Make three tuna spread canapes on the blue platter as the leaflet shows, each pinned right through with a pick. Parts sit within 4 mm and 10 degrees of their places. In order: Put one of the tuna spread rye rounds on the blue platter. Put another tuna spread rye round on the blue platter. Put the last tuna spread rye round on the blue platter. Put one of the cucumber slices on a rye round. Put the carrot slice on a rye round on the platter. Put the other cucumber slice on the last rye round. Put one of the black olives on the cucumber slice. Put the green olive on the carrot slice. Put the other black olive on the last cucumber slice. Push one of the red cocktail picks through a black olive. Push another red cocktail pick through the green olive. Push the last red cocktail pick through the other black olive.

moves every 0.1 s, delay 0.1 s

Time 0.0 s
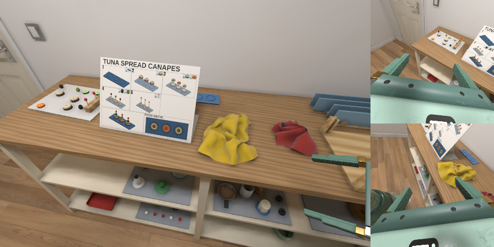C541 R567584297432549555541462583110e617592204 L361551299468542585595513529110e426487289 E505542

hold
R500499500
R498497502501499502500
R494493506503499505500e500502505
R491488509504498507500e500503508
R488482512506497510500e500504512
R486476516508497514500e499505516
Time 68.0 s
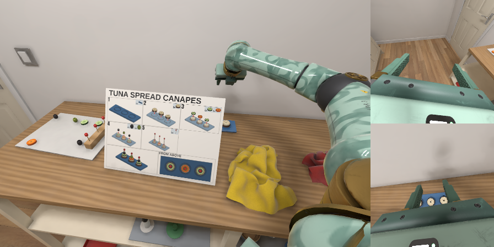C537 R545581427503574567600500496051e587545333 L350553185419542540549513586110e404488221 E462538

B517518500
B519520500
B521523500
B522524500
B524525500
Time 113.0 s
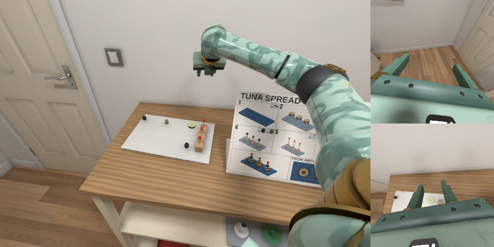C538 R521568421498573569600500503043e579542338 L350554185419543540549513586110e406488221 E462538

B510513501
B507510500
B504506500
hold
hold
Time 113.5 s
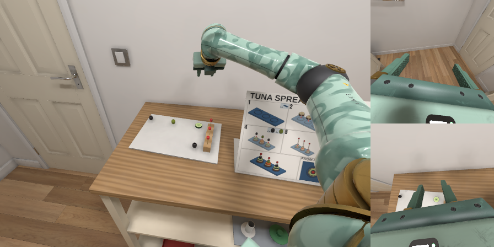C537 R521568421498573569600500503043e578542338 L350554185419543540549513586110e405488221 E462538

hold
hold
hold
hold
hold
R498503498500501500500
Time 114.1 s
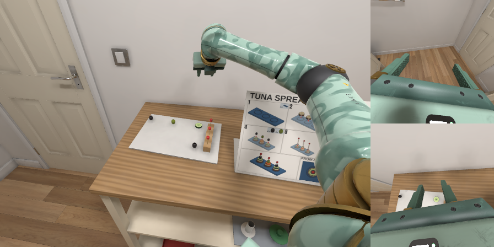C537 R521568421498573569600500503043e577542338 L350554185419543540549513586110e404488221 E462538

R496508495500502500500
R495516494500503500500
R495524494501505500500
R495532494501508500500
R495538494500511500500
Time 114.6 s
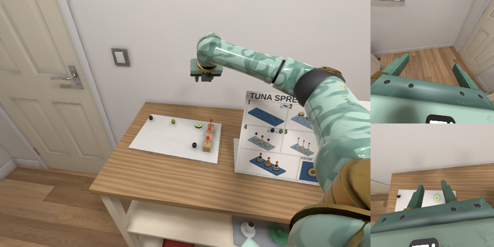C537 R519574419502572569600500498043e576544339 L350554185419542540549513586110e404488221 E462538

R496542494501513500500
R497544494501514500500
R499544495501515500500
R499543495501515500500
R499542495501513499500
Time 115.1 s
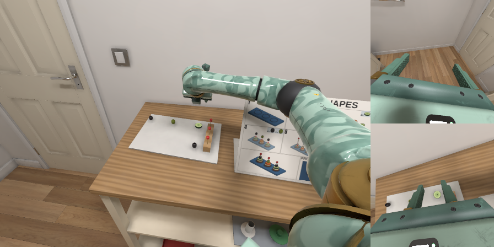C538 R517598416519572567596500473043e568552341 L350554185419543540549513586110e404488221 E462538

R499539496501511499500e479515501
R500533497501509500500e482511501
R500526498500506500500
R500518498500504500500
R500511498
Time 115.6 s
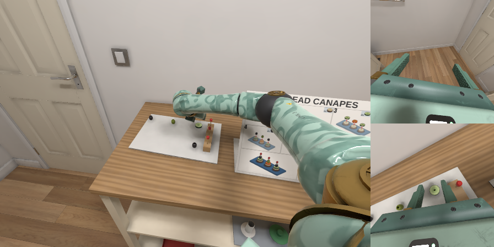C538 R517617414532571563589500455043e558560341 L350553185419543540549513586110e404488221 E462538

R500505499
R500501499
hold
hold
R502505505
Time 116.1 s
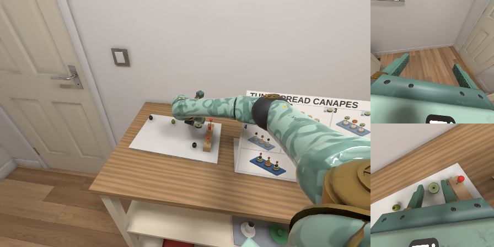C538 R517621414533571562588500453043e556561341 L350553185419542540549513586110e404488221 E462538

R504510509
R503515507
R501517503
R500514501
R501510500
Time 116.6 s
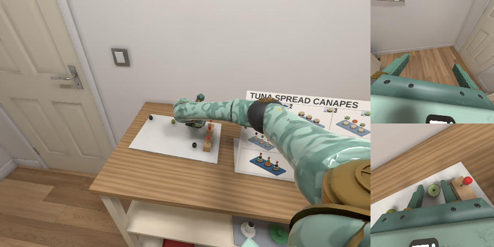C538 R518627417533571562588500453043e553564340 L350553185419543540549513586110e404488221 E462538

R500506499
R500503499
hold
hold
R500499500500500500485
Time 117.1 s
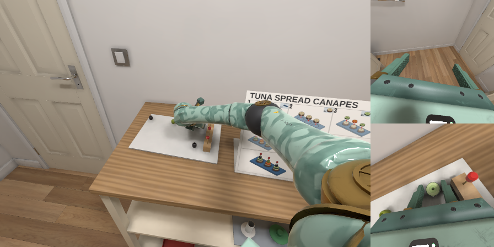C538 R518630417533571562588500453043e552565340 L350553185419542540549513586110e404488221 E462538

hold
hold
hold
hold
R501494500500500500495
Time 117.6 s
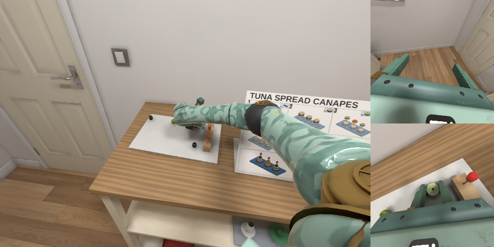C538 R518630417533571562588500453033e552565340 L350553185419542540549513586110e404488221 E462538

R501488500
R500480500
R500473500
R501465500500499500500
R502459501500498500500
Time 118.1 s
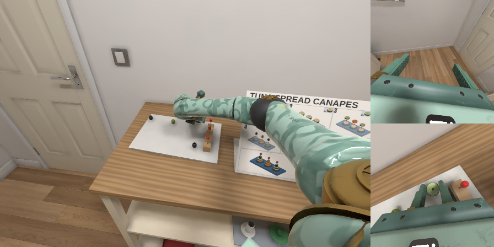C538 R518620417533571563589500454032e555562341 L350553185419542540549513586110e404488221 E462538

R503454502500497500500
R503453503500496500500
R504453504500495500500e513478501
R505453506500494500500
R508454508499495500500
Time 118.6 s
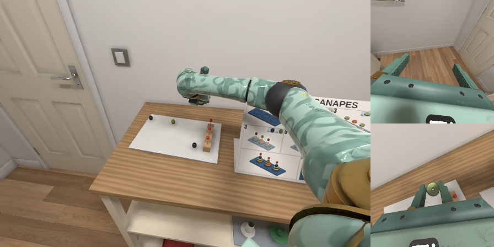C538 R520595419527570565592500461032e563552342 L350554185419542540549513586110e404489221 E462538

R511456509499495500500
R514459512500496500500
R517465515501497500500
R519477516501497500500
R519488515
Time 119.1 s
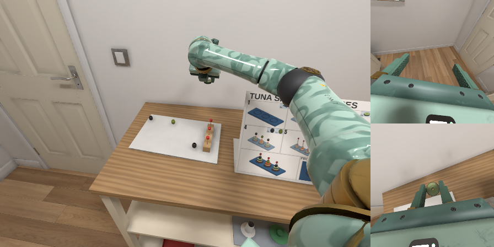C537 R526574425522571567595500469032e568544341 L350554185419542540549513586110e404489221 E462538

R515497512
R509501508
R504502503
hold
hold
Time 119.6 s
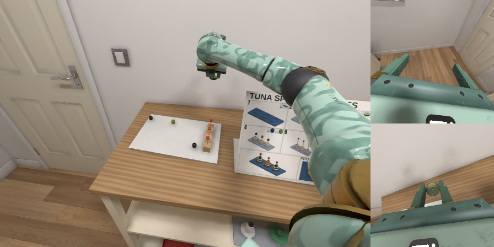C538 R532573430521571568595500470032e570544341 L350554185419542540549513586110e404489221 E462538

hold
B499499500
B497497500
B495494500
B492490499
B489486499
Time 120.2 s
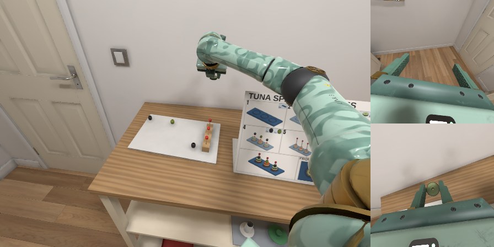C537 R532573430521570568595500470032e570544341 L350554185419543540549513586110e405489221 E462538

B486483499
B483480499
B480477499
B478474499
B476472499
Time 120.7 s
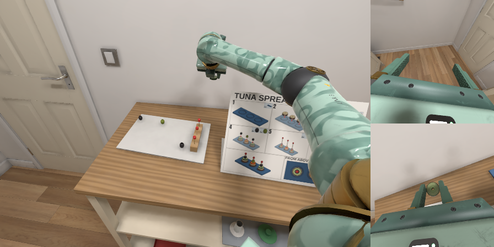C538 R532573430521570568595500470032e570544341 L350554185419543540549513586110e405489221 E462538

B474469499
B473467498
B471465498
B469464498
B469463498
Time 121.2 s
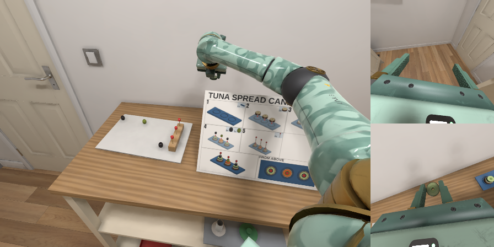C538 R532573430521571568595500470032e573544341 L350554185419542540549513586110e407489221 E462538

B468462498
B467462499
B468461499
B468461498
B468462498
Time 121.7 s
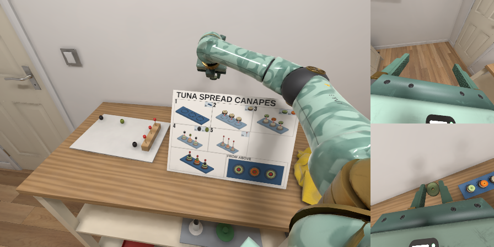C537 R532573430521570568595501470032e570544341 L350554185419542540549513586110e404489221 E462538

B468463498
B469464498
B471465498
B473467499
B474469499
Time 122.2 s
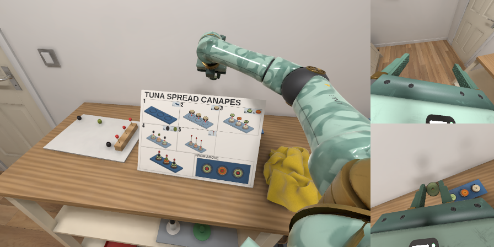C537 R532573430521570568595501470032e570544341 L350554185419542540549513586110e404489221 E462538

B476472498
B478474499
B481477499
B483480499
B485483499
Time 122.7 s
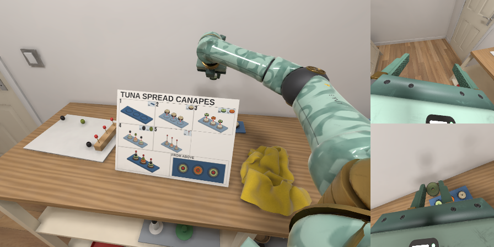C537 R532573430521571568595501470032e569544341 L350554185419542540549513586110e404489221 E462538

B488486499
B492489499
B495493500
B497497500
R499499499500500499500
